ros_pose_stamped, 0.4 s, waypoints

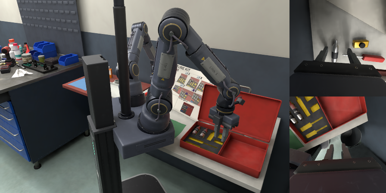R 252 -390 183, 0 0 -100, 16 -99 0, 26. L 394 488 21, 0 -1 -100, -84 -55 0, 64. Base. Camera -328 -930 741, 36 82 -45, 91 -41 -2
right_pose: {position: {x: 0.2519, y: -0.3902, z: 0.1826}, orientation: {x: -0.997, y: -0.079, z: -0.001, w: 0.000}}
right_gripper: {position: 0.0264}
left_pose: {position: {x: 0.3941, y: 0.4878, z: 0.0206}, orientation: {x: 0.880, y: -0.475, z: 0.002, w: 0.002}}
left_gripper: {position: 0.0639}
base: {forward: 0.0000, left: 0.0000, turn_left: 0.000}

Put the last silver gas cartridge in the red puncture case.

right_pose: {position: {x: 0.2519, y: -0.3904, z: 0.1826}, orientation: {x: -0.997, y: -0.079, z: -0.001, w: 0.001}}
left_pose: {position: {x: 0.3950, y: 0.4875, z: 0.0210}, orientation: {x: 0.880, y: -0.475, z: 0.001, w: 0.003}}
left_gripper: {position: 0.0017}
